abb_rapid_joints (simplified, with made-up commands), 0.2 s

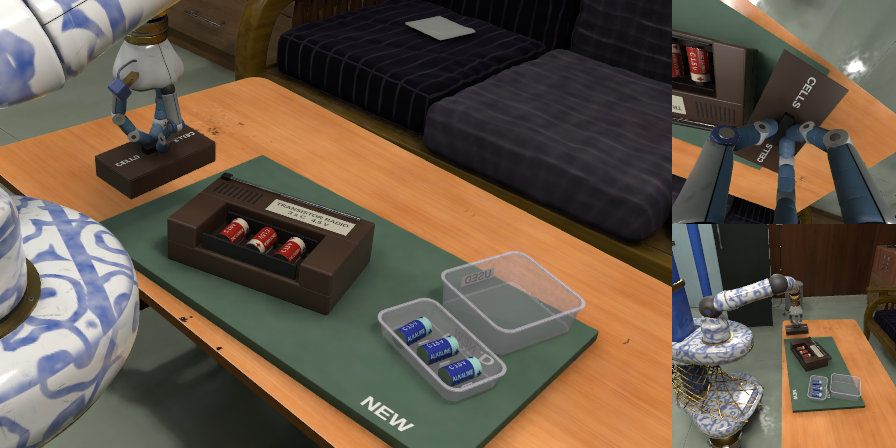R joints -16 71 62 89 -72 65 -12, 384 420 594, 7 0 -100, -32 95 -2, 8, tips 0 -16 145, 7 8 142, -6 8 143. Torso joints 317. Base. Camera 29 -635 1164, 45 72 -53, 87 -48 10
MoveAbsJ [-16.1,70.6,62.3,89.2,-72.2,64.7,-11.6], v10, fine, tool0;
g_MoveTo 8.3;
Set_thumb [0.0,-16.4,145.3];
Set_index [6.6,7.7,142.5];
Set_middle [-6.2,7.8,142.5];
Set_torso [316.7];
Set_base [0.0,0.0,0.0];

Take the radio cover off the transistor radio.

MoveAbsJ [-19.8,75.1,59.8,83.9,-72.1,65.2,-16.6], v200, fine, tool0;
g_MoveTo 0.0;
Set_thumb [0.0,1.5,135.7];
Set_index [-4.6,-4.1,133.5];
Set_middle [5.8,-5.1,132.5];
